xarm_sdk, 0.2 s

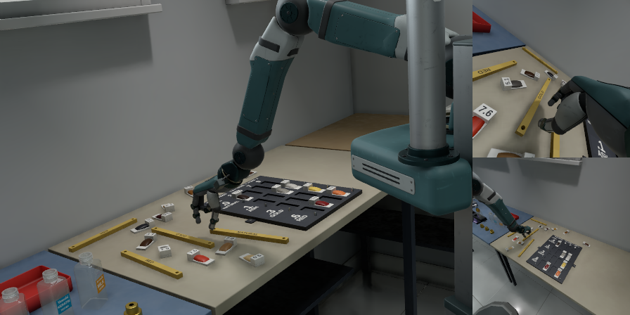R 566 377 55, 6 17 -98, 89 44 14, 19, tips 15 23 124, 15 71 125, 6 43 74. Base. Camera -740 707 582, 92 -30 -26, -34 -93 -11
arm.set_servo_cartesian([565.8, 377.2, 55.0, 172.1, -7.3, 117.6])
arm.set_gripper_position(169)
arm.move_thumb(14.6, 23.0, 124.4)
arm.move_index(15.2, 70.8, 125.3)
arm.move_middle(6.1, 43.5, 74.0)
base.move(0.0, 0.0, 0.0)

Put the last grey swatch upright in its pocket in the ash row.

arm.set_servo_cartesian([553.1, 432.7, 53.0, 170.4, -10.3, 119.8])
arm.move_thumb(14.7, 23.1, 124.4)
arm.move_index(14.6, 70.3, 125.2)
arm.move_middle(6.0, 43.6, 74.3)
